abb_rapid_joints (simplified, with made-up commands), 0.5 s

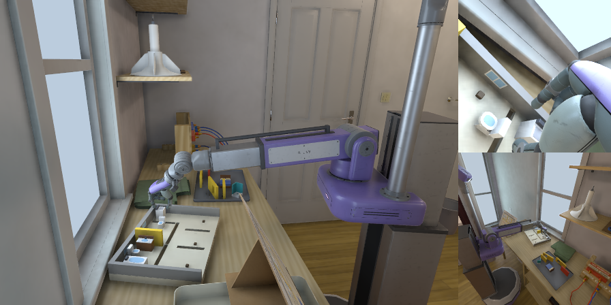R joints -9 83 155 -23 -51 17, 780 69 916, -2 -23 -97, 100 -4 -1, 23, tips 15 18 122, 16 77 122, 7 36 86, -9 32 78, -18 32 70. Torso joints 692. Base. Camera 424 1068 1471, 8 -95 -30, -100 -9 1
MoveAbsJ [-9.4,83.2,154.7,-22.6,-50.9,16.7], v10, fine, tool0;
g_MoveTo 23.0;
Set_thumb [15.4,18.5,121.9];
Set_index [15.6,76.7,122.5];
Set_middle [6.6,36.3,86.2];
Set_ring [-8.8,31.6,78.2];
Set_little [-18.4,32.5,70.0];
Set_torso [692.2];
Set_base [0.0,0.0,0.0];

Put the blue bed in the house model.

MoveAbsJ [-7.4,83.7,140.7,-20.8,-50.5,13.7], v150, fine, tool0;
g_MoveTo 29.0;
Set_thumb [15.4,13.0,121.9];
Set_index [15.6,82.2,122.5];
Set_middle [6.6,36.3,86.4];
Set_ring [-9.1,31.7,77.5];
Set_little [-18.0,32.7,70.6];
Set_base [0.0,-0.2,0.0];
